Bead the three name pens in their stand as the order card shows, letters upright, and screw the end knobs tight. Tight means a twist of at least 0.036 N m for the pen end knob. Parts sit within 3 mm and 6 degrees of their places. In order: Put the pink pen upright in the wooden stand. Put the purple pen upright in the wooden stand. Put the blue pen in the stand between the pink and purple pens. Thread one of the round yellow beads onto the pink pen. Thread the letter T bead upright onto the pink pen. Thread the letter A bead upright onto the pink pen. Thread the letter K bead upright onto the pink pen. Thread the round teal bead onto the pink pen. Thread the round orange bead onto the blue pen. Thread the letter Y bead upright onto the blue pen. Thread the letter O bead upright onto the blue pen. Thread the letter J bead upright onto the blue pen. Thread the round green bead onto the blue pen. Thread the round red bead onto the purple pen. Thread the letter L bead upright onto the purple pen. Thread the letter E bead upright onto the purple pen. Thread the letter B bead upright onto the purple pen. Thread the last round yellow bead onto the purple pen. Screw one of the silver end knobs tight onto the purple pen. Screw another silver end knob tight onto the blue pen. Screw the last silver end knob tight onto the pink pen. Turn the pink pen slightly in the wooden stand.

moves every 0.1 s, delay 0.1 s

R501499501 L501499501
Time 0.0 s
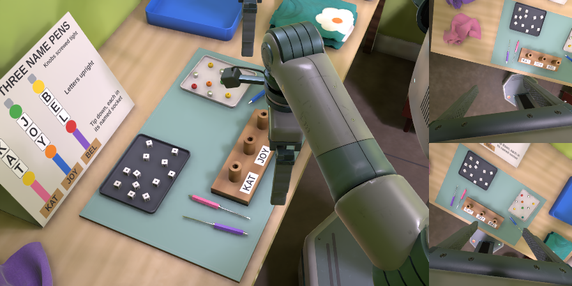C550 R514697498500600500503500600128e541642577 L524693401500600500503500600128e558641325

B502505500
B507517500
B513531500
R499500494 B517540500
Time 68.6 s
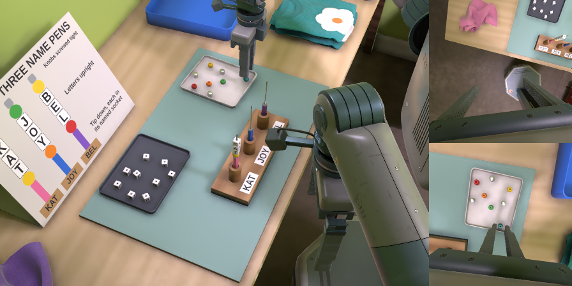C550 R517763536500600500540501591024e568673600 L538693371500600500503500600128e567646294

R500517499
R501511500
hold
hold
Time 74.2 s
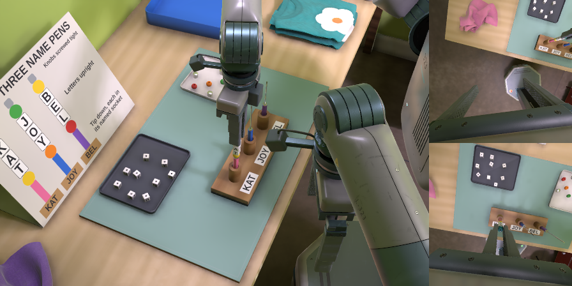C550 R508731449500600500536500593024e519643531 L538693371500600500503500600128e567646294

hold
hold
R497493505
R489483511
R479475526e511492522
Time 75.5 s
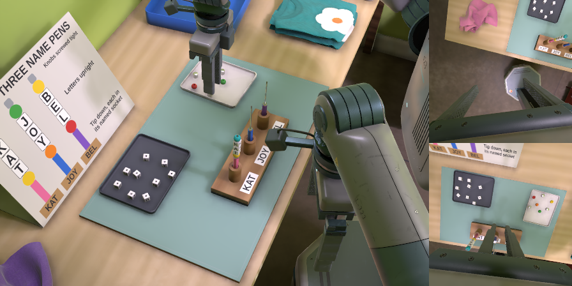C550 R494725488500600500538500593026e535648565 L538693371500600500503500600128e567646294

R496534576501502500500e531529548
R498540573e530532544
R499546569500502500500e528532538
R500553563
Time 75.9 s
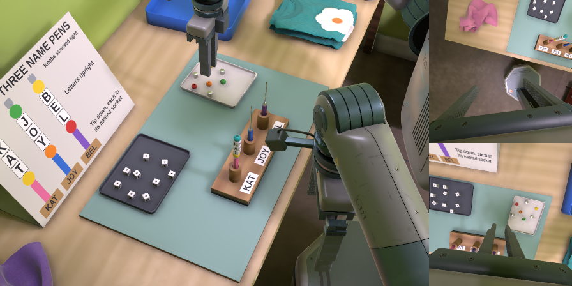C550 R492736512500600500539500592026e544657580 L538693371500600500503500600128e567646294

R500560555
R501560542501501500500
R501553528
R501539515
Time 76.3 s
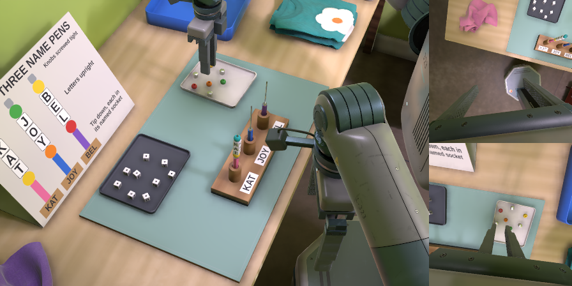C550 R491754529501600499540500592026e550668588 L538693371500600500503500600128e567646294

R501522506
R501510502
R501502500500500501500
hold
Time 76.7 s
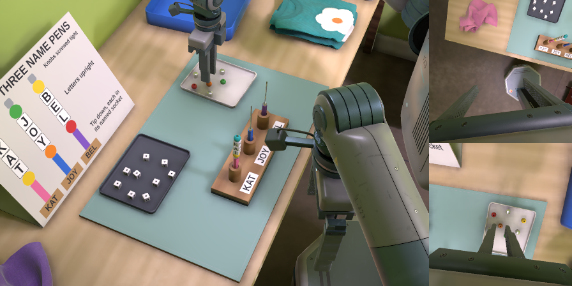C550 R491762531500600500541500591026e550671588 L538693371500600500503500600128e567646294

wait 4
R501499499
hold
hold
R501508499
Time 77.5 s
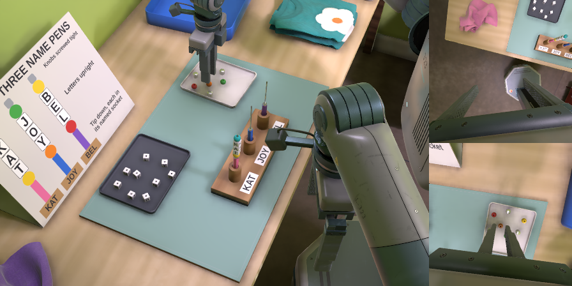C550 R491762531500600500541500591026e550671588 L538693371500600500503500600128e567646294

R501517500e495506497
R501521500e495506497
R501518500
R501511500
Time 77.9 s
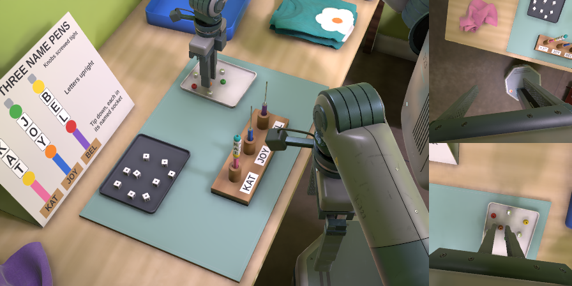C550 R491767531500600500540500591026e549672587 L538693371500600500503500600128e567646294

hold
hold
hold
R501499500500500500487
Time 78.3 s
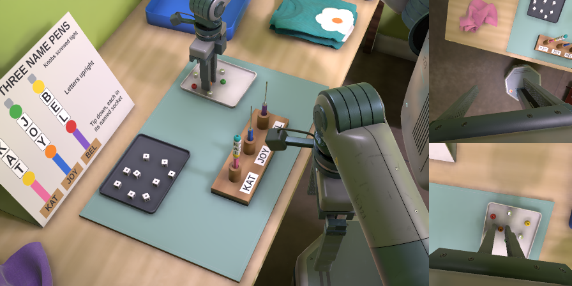C550 R491769531500600500541500591026e548673587 L538693371500600500503500600128e567646294

hold
hold
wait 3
R502484497
R503469493
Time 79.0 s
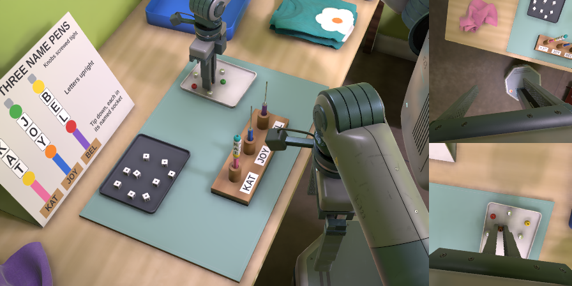C550 R491768531500600500540500591015e549673587 L538693371500600500503500600128e567646294

R508450480
R515440466500499500500
R520436452500498500500e489466484
R524438443e484463478
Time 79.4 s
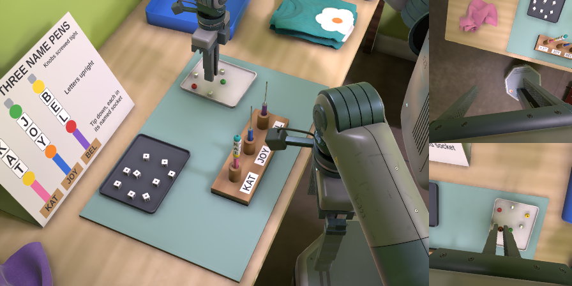C550 R495752522499600500540500592015e548665586 L538693371500600500503500600128e567646294

R526443437500498500500e479462471
R527447434e476463465
R528451431500498499500e474463461
R529454430500498499500e474462456
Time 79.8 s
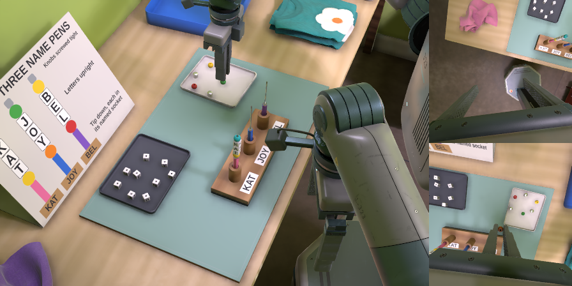C550 R502736505499600500538500592015e544656579 L538693371500600500503500600128e567646294

R531458427
R531463427499498499500
R528473434
R523483445
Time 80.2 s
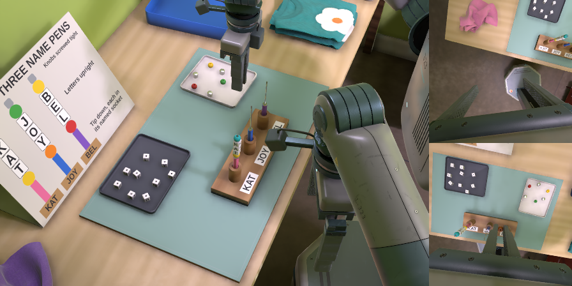C550 R512722480500600501536500593015e534642560 L538693371500600500503500600128e567646294

R515492464e487487469
Re493493483
R504498494
hold
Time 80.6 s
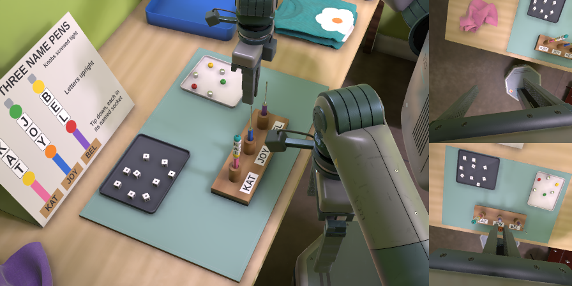C550 R515720470500600500536500593015e531638553 L538693371500600500503500600128e567646294

hold
hold
hold
R503506501
R504512501
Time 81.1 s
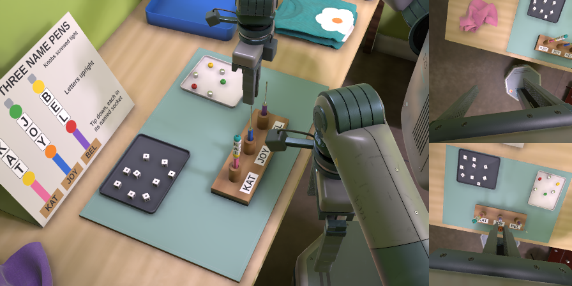C550 R516720470500600500536500593015e531638553 L538693371500600500503500600128e567646294

R505515501
R503514501
R502514501
R502519500
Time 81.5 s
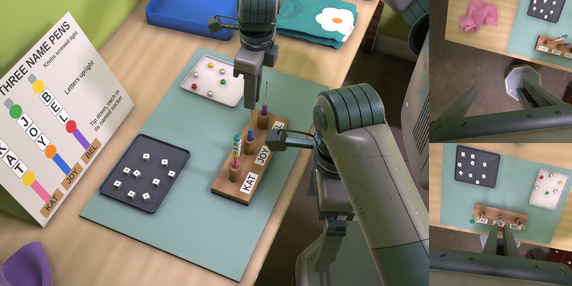C550 R517725470500600500536500593015e529641553 L538693371500600500503500600128e567646294

R502531499
R502543499e487523494
R503547499500500501500
R503543499
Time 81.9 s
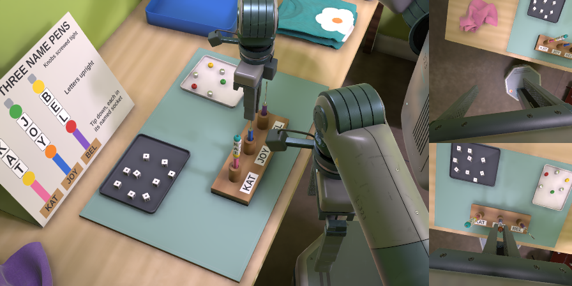C550 R517735470500600500536500593015e527645552 L538693371500600500503500600128e567646294

R502529499
hold
hold
hold
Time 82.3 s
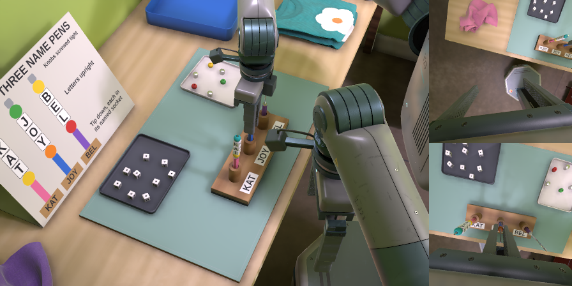C550 R517744469500600500536500593015e524651550 L538693371500600500503500600128e567646294

hold
hold
R501500501500500500511
hold
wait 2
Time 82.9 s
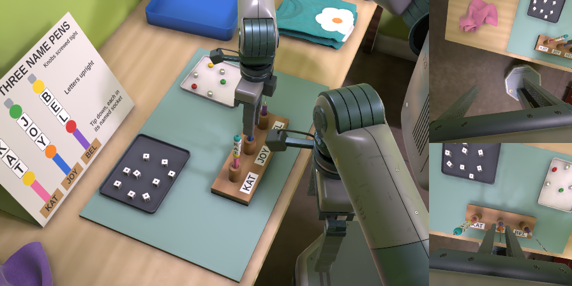C550 R517745469500600500536500593026e524651550 L538693371500600500503500600128e567646294

R499498501500500500497
R487492505
R472486509500499500500
R451480510500496500500e503498504
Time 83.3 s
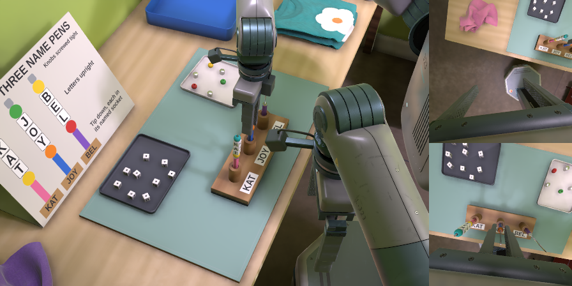C550 R515744470500600500536500593023e524651550 L538693371500600500503500600128e567646294

R434479508500492500500e498501497
R423484501500488500500e490506484
R419494493500486500500e482513472
R421509484500484501500
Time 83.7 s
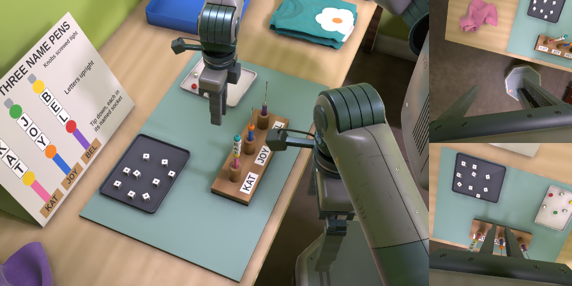C550 R492738471501600500526500597023e522652548 L538693371500600500503500600128e567646294

R425525478500483501500
R437543477500482502500
R449557478500483502500
R467558484500487502500
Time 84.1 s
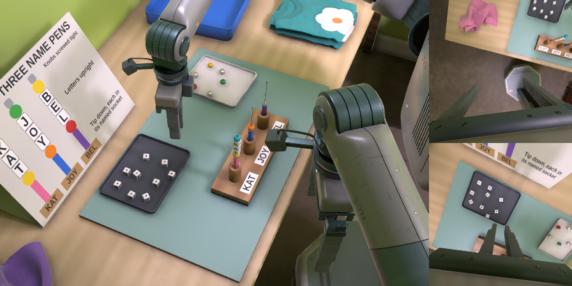C550 R472746465501600500510500600023e516659538 L538693371500600500503500600128e567646294

R482550490e489532479
R493533496
R498518499
hold
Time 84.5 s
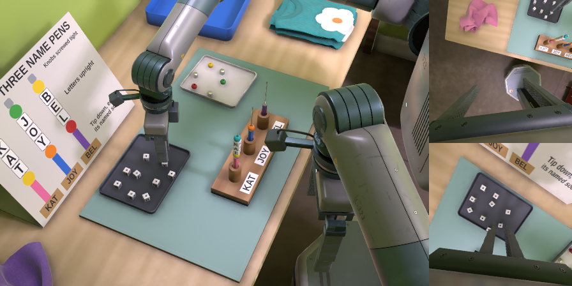C550 R465761461500600500501500600023e511671529 L538693371500600500503500600128e567646294

hold
hold
hold
hold
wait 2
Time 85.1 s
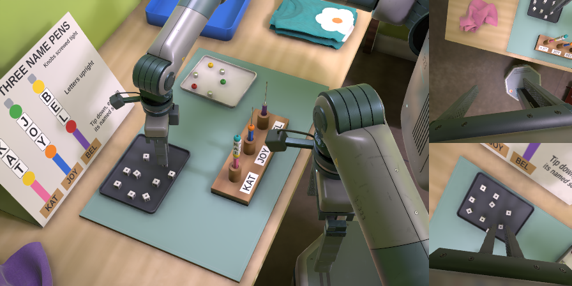C550 R465762461500600500501500600023e511671529 L538693371500600500503500600128e567646294

hold
R501499502
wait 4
R502508501
R502517501
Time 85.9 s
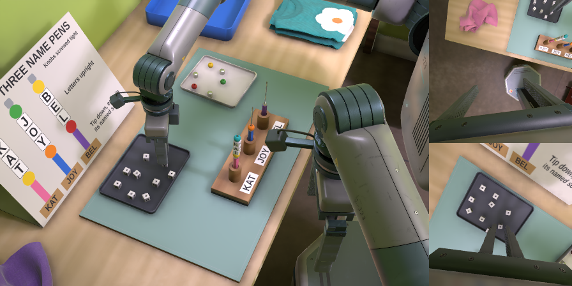C550 R465762462500600500501500600023e511672530 L538693371500600500503500600128e567646294

R502521502
R501518501
R501511501
hold
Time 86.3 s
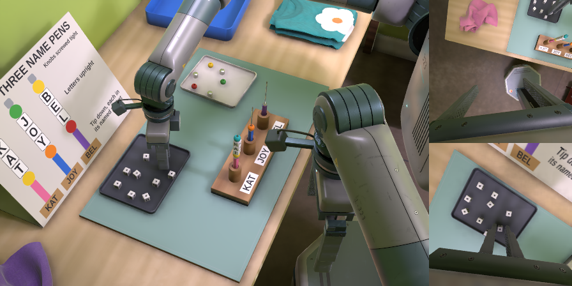C550 R465768462500600500501500600023e511675529 L538693371500600500503500600128e567646294

hold
hold
R501499501500500500487
hold
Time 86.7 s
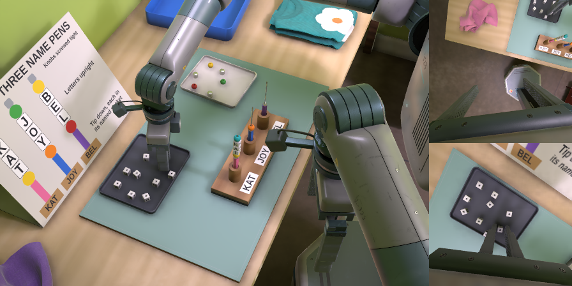C550 R465769462500600500501500600019e511676529 L538693371500600500503500600128e567646294

hold
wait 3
R503484501
R507467502500501500500
R520446503500506500500
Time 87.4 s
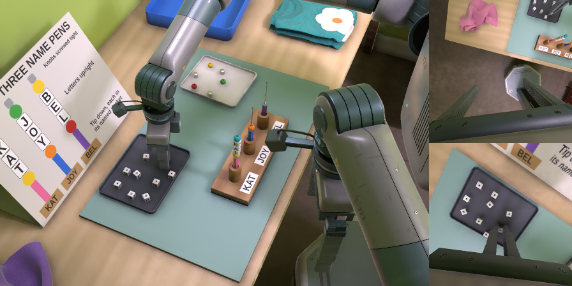C550 R466767462500600500501500600014e511674530 L538693371500600500503500600128e567646294

R534433506500510500500e513455521
R548428508500513499500e518449527
R558429510500514499500
R565433511500515499500
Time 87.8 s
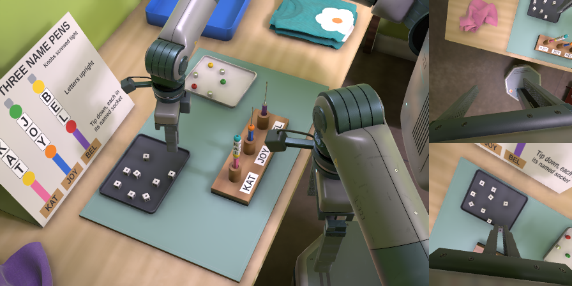C550 R476747463499600500511500599014e516658538 L538693371500600500503500600128e567646294

R570438512500515499500
R575444513500516499500e529457529
R578450513500516498500e530459526
R573464512500512498500e526468522
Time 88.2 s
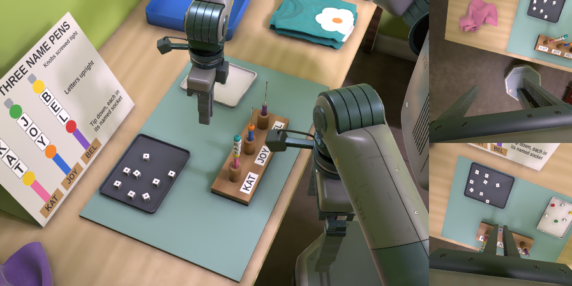C550 R497728467498600500527500596014e525644548 L538693371500600500503500600128e567646294

R562476511500508498500e521477517
R541489508
R522495505
R509499502
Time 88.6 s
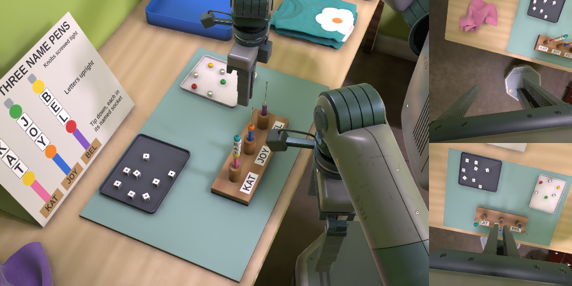C550 R514721470499600500535500594014e530638552 L539693371500600500503500600128e567646294

hold
hold
hold
hold
hold
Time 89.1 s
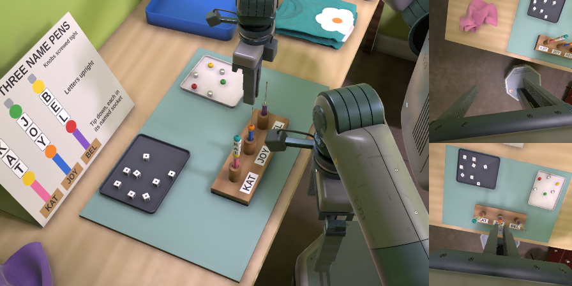C550 R516720470500600500536500593014e531638552 L538693371500600500503500600128e567646294

R504505499
R506511498
R506514499
R504514500
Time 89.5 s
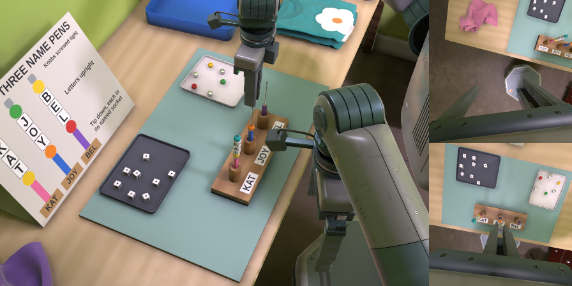C550 R517723470500600500536500593014e530639552 L538693371500600500503500600128e567646294

R502514501
R501518501
R501530501
R501541500e488521497
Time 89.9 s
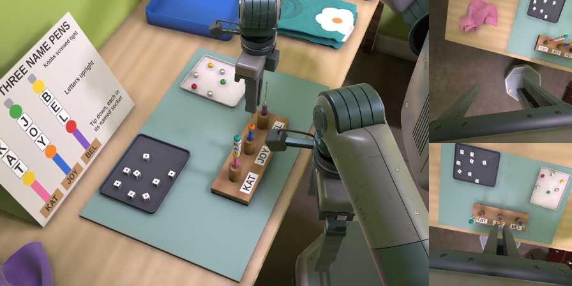C550 R517729470500600500536500593014e528642552 L538693371500600500503500600128e567646294

R501541501
R501532501
R501518501
hold
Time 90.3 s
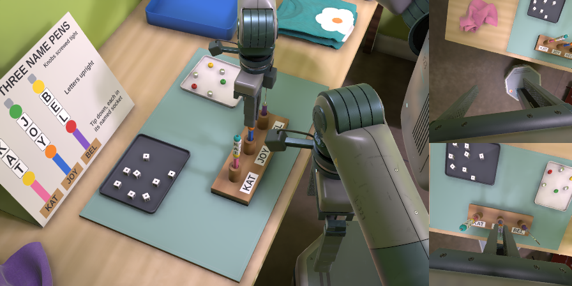C550 R517740470500600500536500593014e525648551 L538693371500600500503500600128e567646294

hold
hold
hold
R501500501500500500510
hold
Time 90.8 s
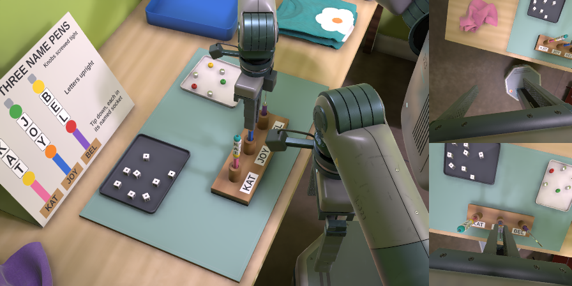C550 R517741470500600500536500593015e525649550 L538693371500600500503500600128e567646294

hold
hold
R493495503
R480489506
R460483507
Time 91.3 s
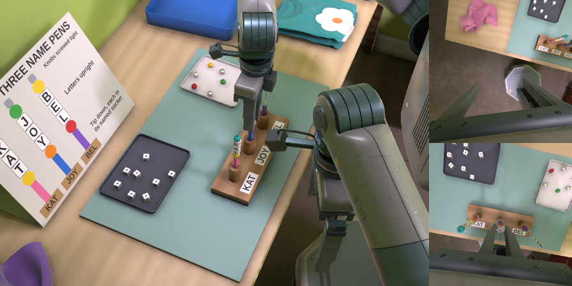C550 R516741470500600500536500593024e525649551 L538693371500600500503500600128e567646294

R441480504e498500496
R428485496500501501500e490503483
R422494485500502501500e481509468
R424509475500503501500e473518454
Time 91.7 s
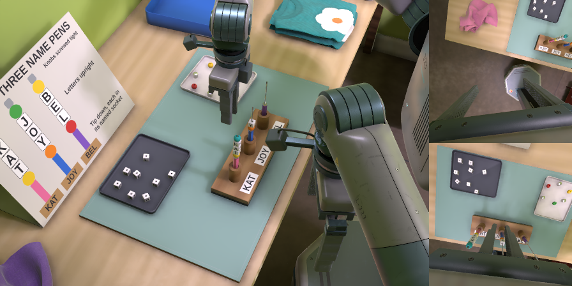C550 R498735470501600500536500593024e523649547 L538693371500600500503500600128e567646294

R429524466500503501500e470527447
R439541463500503501500e471535446
R451556465500503501500e473542447
R466561472
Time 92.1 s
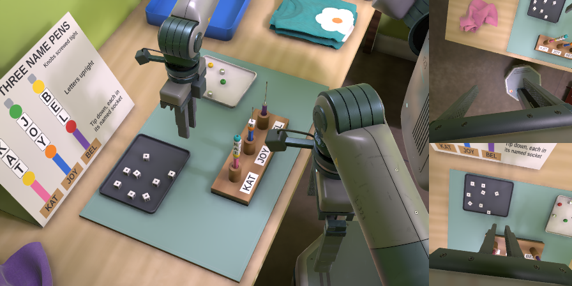C550 R476743460501600500539499592024e514659531 L538693371500600500503500600128e567646294

R480556482
R490542490
R497525496
R500512499
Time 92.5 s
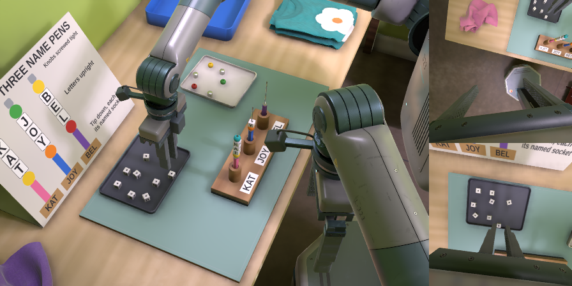C550 R469760454501600500541499591024e511669524 L538693371500600500503500600128e567646294

R501504500
hold
hold
hold
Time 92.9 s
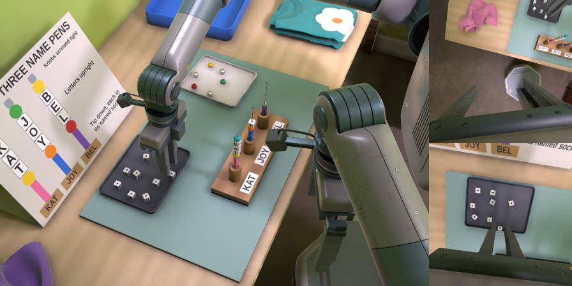C550 R469762453500600500541500591024e510669524 L538693371500600500503500600128e567646294

R501509500500501501500
R501517500
R501521500
R501518500
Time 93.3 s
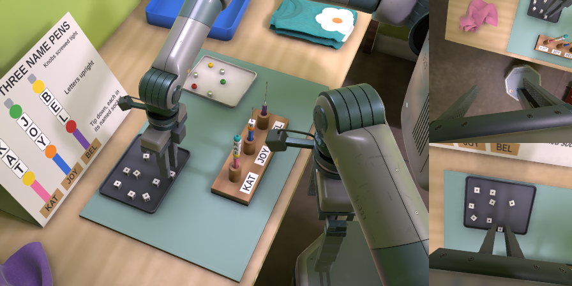C550 R469766453500600500542500591024e510672523 L538693371500600500503500600128e567646294

hold
hold
R501501501
hold
